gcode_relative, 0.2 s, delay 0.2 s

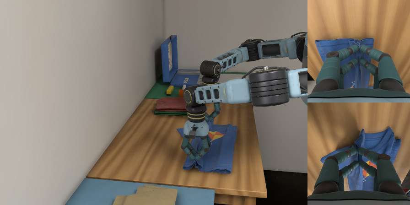R 467 -158 54, 0 0 -100, -100 7 0, 0, tips 18 -11 128, 19 5 127, -19 7 128, -19 -8 128. L 492 194 49, -1 0 -100, 100 -7 -1, 0, tips 19 9 128, 19 -7 128, -19 -7 128, -19 9 128. Base. Camera 397 1295 624, 20 -92 -33, -98 -21 -3

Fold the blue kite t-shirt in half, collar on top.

T1 G91 G1 X-7.8 Y0.4 Z10.5 A0.1 B0.4 C0.0 S0.0
T2 G91 G1 X-6.3 Y0.4 Z8.4 A-0.1 B0.2 C0.0 S0.0
